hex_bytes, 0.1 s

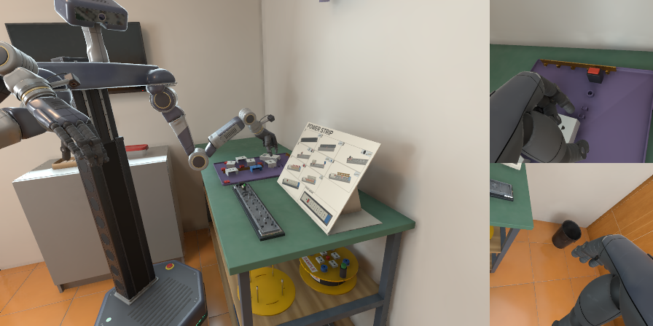R -377 141 520, 0 100 0, 94 0 -35, 96, tips 15 -12 123, 21 106 124, 4 106 125, -13 107 122, -28 104 102. L 123 353 1164, 23 96 -16, -54 -1 -84, 24, tips 15 -19 124, 15 -74 126, 6 -43 74, -10 -40 66, -21 -39 60. Base. Camera 454, -2 33 95, 100 6 0

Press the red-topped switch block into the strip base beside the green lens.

80080080080080080000080080080080080080080080080080080080080080080083778082584682671DC06800800800800800800800800800800800800800800800800800800
